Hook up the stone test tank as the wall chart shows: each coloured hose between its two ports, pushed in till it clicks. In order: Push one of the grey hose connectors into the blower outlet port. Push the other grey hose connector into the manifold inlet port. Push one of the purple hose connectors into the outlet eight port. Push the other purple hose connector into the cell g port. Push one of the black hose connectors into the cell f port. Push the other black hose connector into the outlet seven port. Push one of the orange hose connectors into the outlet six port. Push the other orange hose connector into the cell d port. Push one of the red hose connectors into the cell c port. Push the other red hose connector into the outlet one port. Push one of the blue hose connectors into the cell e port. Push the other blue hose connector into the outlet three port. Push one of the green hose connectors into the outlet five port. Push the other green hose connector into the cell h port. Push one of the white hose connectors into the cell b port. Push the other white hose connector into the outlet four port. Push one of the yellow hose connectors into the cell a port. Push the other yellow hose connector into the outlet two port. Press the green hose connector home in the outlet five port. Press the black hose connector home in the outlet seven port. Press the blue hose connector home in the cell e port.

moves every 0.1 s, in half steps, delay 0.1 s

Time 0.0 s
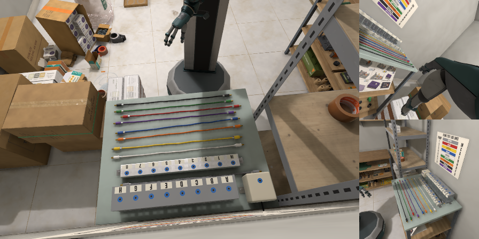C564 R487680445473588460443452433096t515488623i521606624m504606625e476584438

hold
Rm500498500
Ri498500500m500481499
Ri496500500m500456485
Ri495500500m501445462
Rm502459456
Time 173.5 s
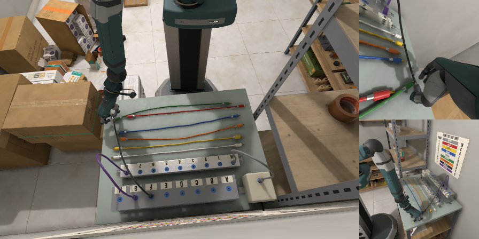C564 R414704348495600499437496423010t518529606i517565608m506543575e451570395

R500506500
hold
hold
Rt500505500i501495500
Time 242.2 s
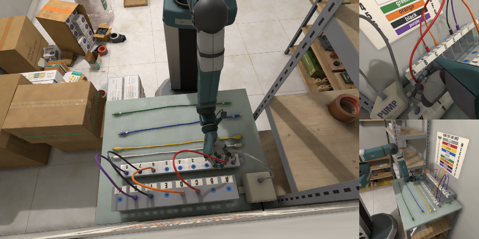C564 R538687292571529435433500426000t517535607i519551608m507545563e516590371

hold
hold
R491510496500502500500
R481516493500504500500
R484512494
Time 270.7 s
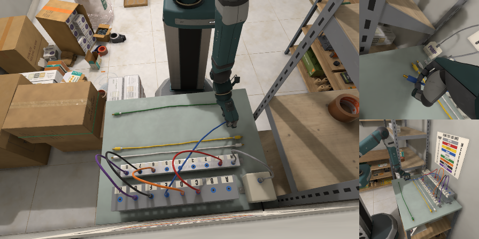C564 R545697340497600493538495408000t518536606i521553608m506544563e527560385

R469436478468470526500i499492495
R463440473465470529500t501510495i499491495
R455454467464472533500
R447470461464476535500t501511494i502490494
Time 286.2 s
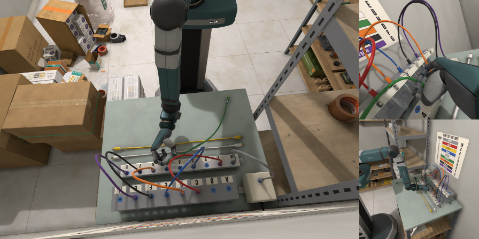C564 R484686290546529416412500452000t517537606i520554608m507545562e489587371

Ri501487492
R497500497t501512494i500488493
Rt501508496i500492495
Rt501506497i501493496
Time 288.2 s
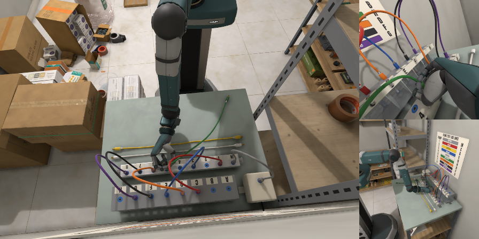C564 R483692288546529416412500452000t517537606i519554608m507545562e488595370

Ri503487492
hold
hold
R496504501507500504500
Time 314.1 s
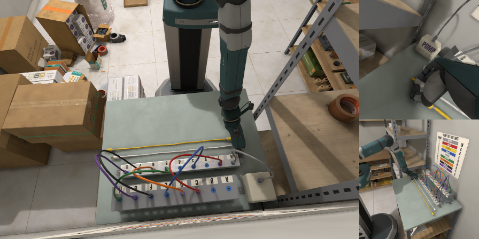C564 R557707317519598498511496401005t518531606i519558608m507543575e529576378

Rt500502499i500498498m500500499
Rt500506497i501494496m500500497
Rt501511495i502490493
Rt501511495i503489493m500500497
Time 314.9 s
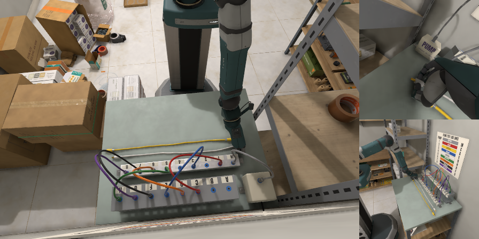C564 R557707317519598498511496401001t518534606i519556607m507544569e529576378

hold
R500496500t501510495i502489494m500500497
R502480501m500500497
R511470501499500498500t501507496i501492496m500500497
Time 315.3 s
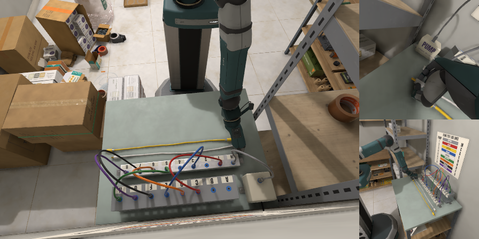C564 R557707317519598498511496401001t518534606i519556608m507544566e529575378

R530476504501500496500t501503498i501495498m500501498
R538494503502500493500
R526520503
R511530503
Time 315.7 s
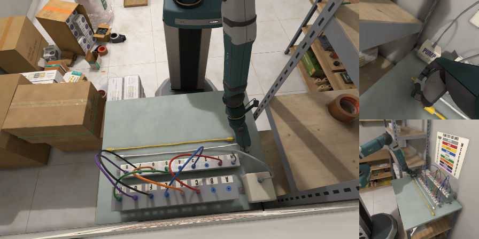C564 R563704317522598498510496401002t518534606i518557609m507544563e532575379

R504518501
hold
Rt500502499i501495497
hold
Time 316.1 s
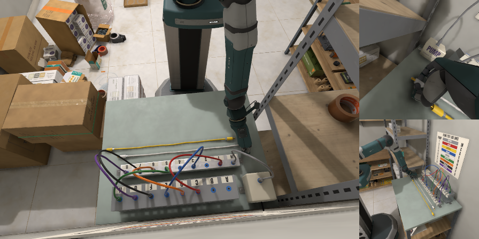C564 R564707317522597498510496401002t518534606i519557609m507545563e533577379

Ri501497498
Rt500501500i500499500
R500498500t500499500i500502500
R500496500t500496500i499503500
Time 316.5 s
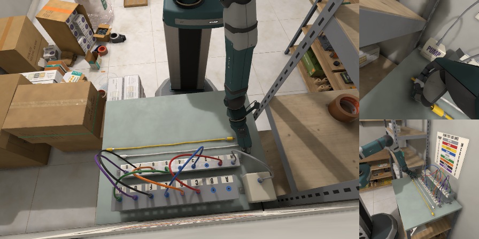C564 R564707317522597498510496401003t518533607i519558609m507545563e533577379

R500490500t500492499i499509499m500500502
R498478501t498488501i498513499m500499506
R498466501t499494501i499509499m500498507
R500456500t499498500m499499507
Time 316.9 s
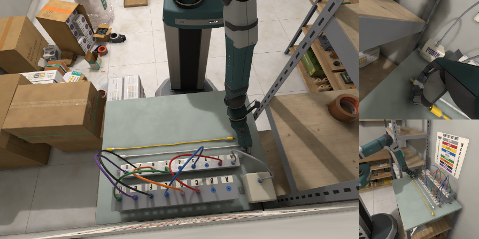C564 R564704317522597498510496401015t518525607i517566608m507544565e532574379

R500458500m499500505
R500476500m500501504
hold
hold
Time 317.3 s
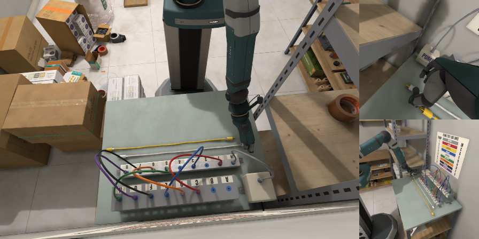C564 R563697317522597498510496401019t517523607i517570608m506543573e531568382

hold
hold
R483502499499498502500t500505500i500495500
R468506497498498507500
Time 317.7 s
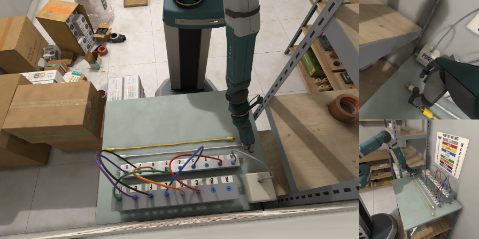C564 R563697317522598498511496401019t517523607i517570608m507544574e531568382

R474504497i500495500
Ri500497500
R498500499t500502500
hold
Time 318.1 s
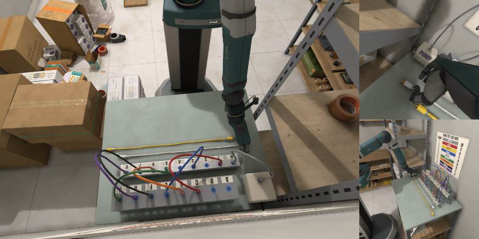C564 R559698317519598498511495401011t517529607i518564608m507544574e529568381

Rt500500499i500498499
Rt501504498i501493498m500500498
Rt500501499i500498499m499500500
Rt501505499i501496499m500500498
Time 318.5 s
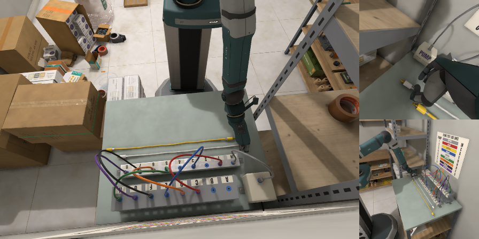C564 R559698317519598498511495401006t517531605i518560607m507544573e529568381

R500502500t500499501i499503501m500500501
R501516502
R502530501502502499500
R502534499
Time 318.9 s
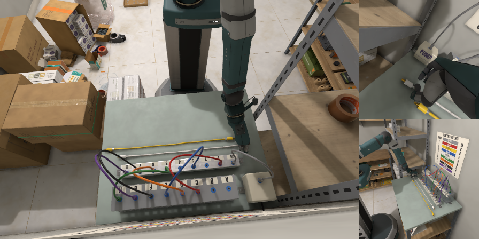C564 R559700317519598498511496401007t518531606i518562607m506544574e529569380

R500530500
R498526501
R501524502
R501516502
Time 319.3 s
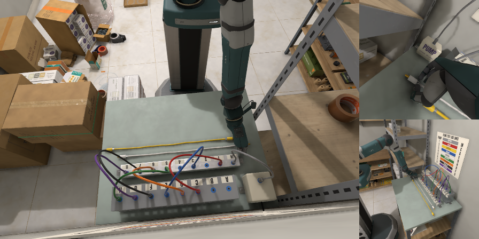C564 R559706317520598499511496401008t517531606i518563607m506544574e530575378

hold
hold
Rt500504501i500496501
hold
Ri501495500
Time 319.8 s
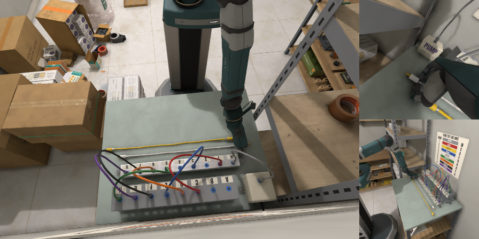C564 R559707317520598499511496401007t518531606i518562608m506544574e530576378

R499502498t500503500i501494499
Ri501494499
Rt500497501i501495500
Rt500500499i500498499
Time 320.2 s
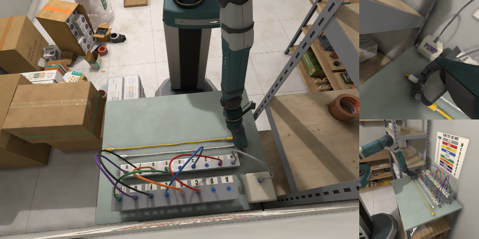C564 R559707317520598499511496401000t518535606i519556608m506544574e530576378

Rt500507497i501493496m500500498
Rt501512494i502489493m500500497
Rt501513494i502489493m500500497
Rt501511495i502490494m500500497
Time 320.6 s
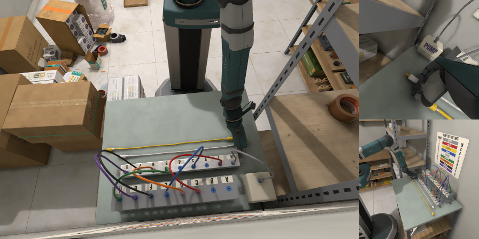C564 R559708317520598499511496401000t518536605i519554607m506544572e530576378

Rt501507498i501494497m500500497
Rt500505498i500495497m500500497
Rm500500497
Ri500494497m500500497
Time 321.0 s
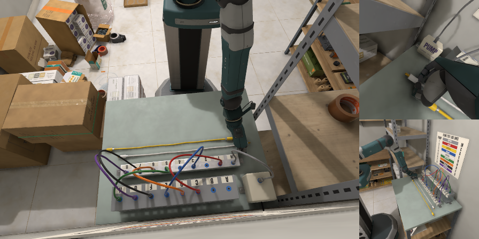C564 R559708317520598498511496401000t518536606i520554608m506544568e530576378

Rm500500497
R500500500
R500486500m500501498
R500468500
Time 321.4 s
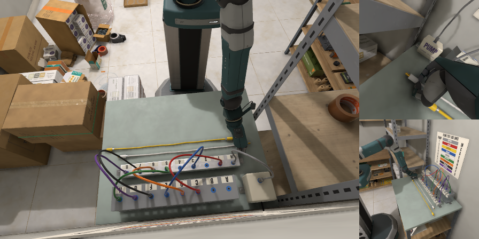C564 R559708317520598499511496401000t518536606i519554608m507544565e530576378

R497456503498500501500
R493454506496498501500
R488450510488486510500
R484448515479470521500
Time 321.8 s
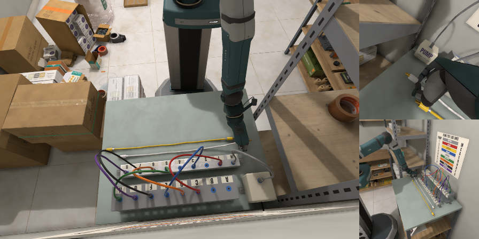C564 R558699318520598497511495401000t518536606i519554608m507545564e529569380

R476444519473464529500t501506497m500500499
R473444522470464532500t501508497i502492496
R470444519470466532500t501509496i502491495
R466446512470468534500t501510495i502490494
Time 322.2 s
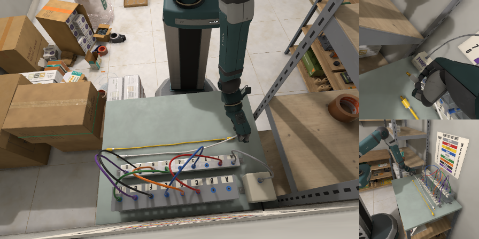C564 R552686321501598479540480411000t518536606i520554608m507545563e526556387

R460450505469470536500t501512494i501488493
R454452499467474537500t501511494
R448456492468476539500
R444458485468478541500t501510495i502490494
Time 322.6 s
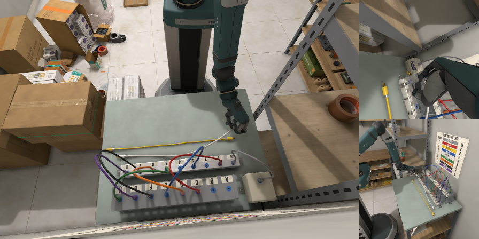C564 R544676322485590458561475425000t518537606i519553608m507545563e523551390

R442458481469482542500t501508496i502492495
R441460482469484544500t501506497i501494496
R441460482469486544500
R444462481470486546500
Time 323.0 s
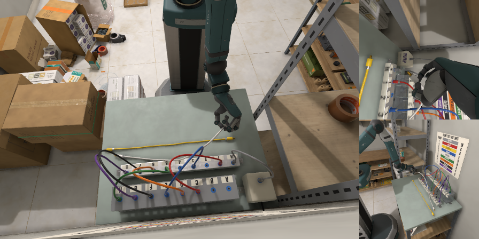C564 R532666318468570436578481440000t518536606i520554608m507545563e518548391

R450464471470488548500
R457468460472490546500
R467476445478494533500
R480484433487500518500
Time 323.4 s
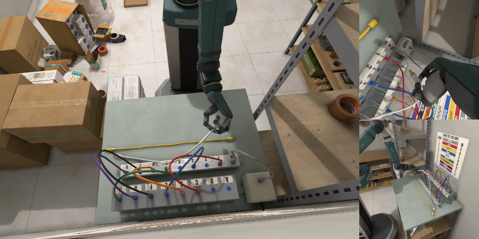C564 R521657311456541420587498451000t518536606i519554608m507545563e514548390

R491490426493502506500
R501496425496502501500t501507497i502492496
R507498423t501509496i502491495
R511500424498500499500t501510495i502490494
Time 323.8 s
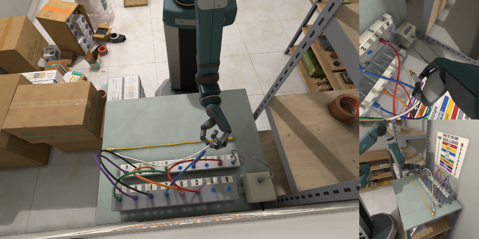C564 R519655296452532418587502450000t518536606i519554608m507545563e513553386

R512502426496500499500t501511495i501489493
R512504426496500499500t501512494i501488492
R510514433t502513493i503487491
R508528441i503487492
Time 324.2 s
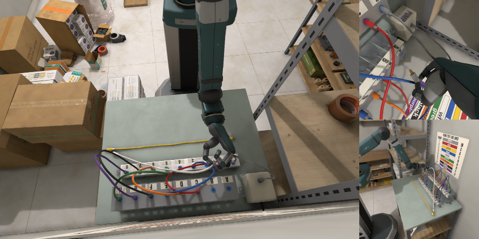C564 R520655279452530417587501450000t517537606i519553608m507545563e513560381

R506540450
R505548459499500498500
R504544463
R505532467500500500500
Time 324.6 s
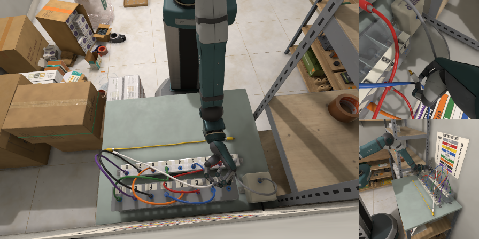C564 R521664267452530418586500449000t517537606i519553608m507545563e514575374

R504518478
Rt501510495i502490494
Rt501506497i501493496
Ri501494496
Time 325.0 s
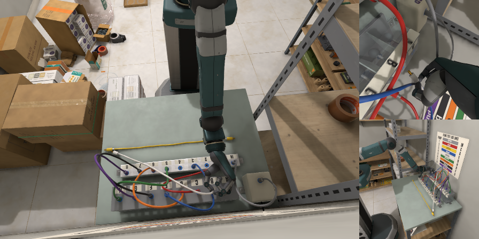C564 R521668263451530418586500449000t517537606i519553608m507545563e514578373

R502500499
hold
hold
hold
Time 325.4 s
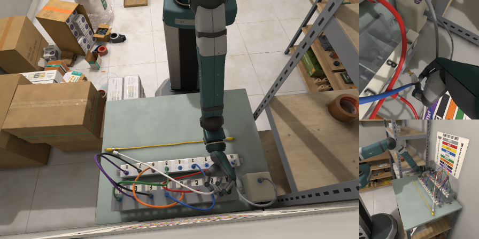C564 R521668263452530418586500449000t517536606i519554608m507545563e514578373

R496510495
R491518490500502500500
R492516494
R498506499
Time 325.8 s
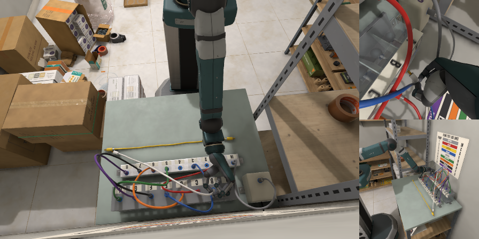C564 R520670262451530418586500449000t517536606i519554608m507545563e513581372

hold
hold
hold
R501506502
R503512503
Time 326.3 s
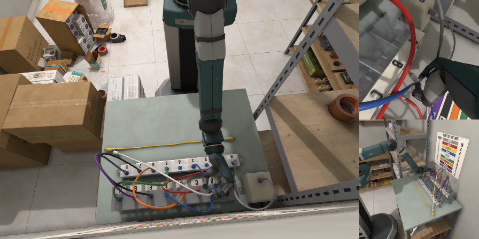C564 R520671262451530418586500449000t517536606i519554608m507545563e513581372

R503512503
R502508501
R501508502t501507497i501493496
Rt501508497i502491495
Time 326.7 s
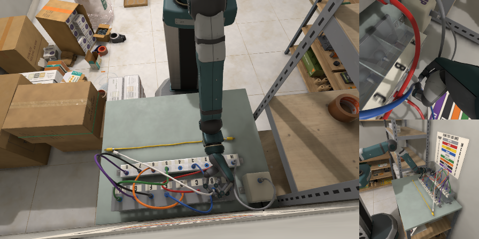C564 R521672262451530418586499449000t517536606i519554608m507545563e514582372

R501506502t501510496i502490494
Rt502511495i503489493
R501508504501500502500t502512494i501487492
Rt502513493i502486491
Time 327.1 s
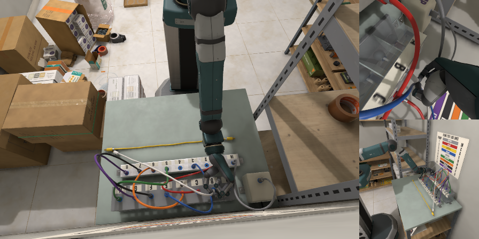C564 R521672262451529418586500449000t517537606i519554609m507545563e514583372

R501506502
hold
hold
hold
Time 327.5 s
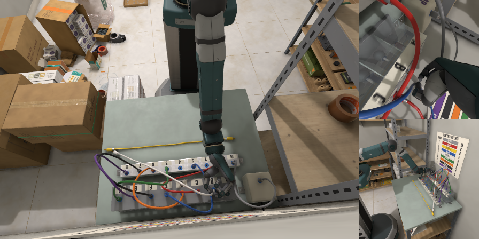C564 R521672262451529418586500449000t517537606i519554609m507545563e514583372

hold
R502506506
R503506510
R505506509
R505506509502500499500
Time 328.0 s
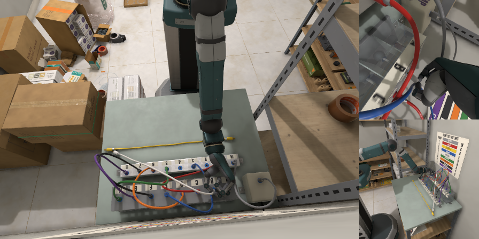C564 R521672263452529417586500449000t517537606i519554609m507545563e514582372

R505506509
R505506509501498502500
R505508509
R505508509
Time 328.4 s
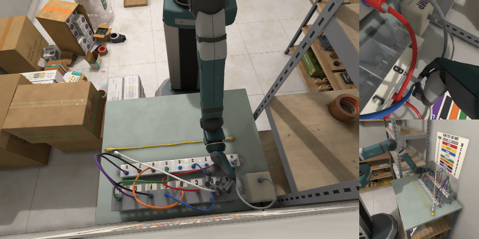C564 R522671264452529417586500450000t517537606i519554609m507545563e514581372

R504512507
R502516506
R502520506
R500522506502500499500
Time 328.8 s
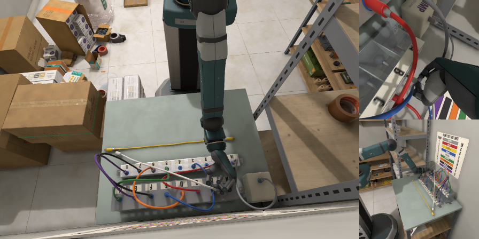C564 R523672265452529417587500450000t517537606i519554609m507545563e515582372

R500524508
R500528508
R500528506
R500528506
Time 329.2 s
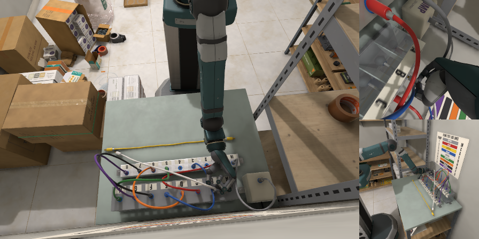C564 R523673265453529417587499450000t515538606i519554609m507545563e515582372

R499524504
R499522504
hold
hold
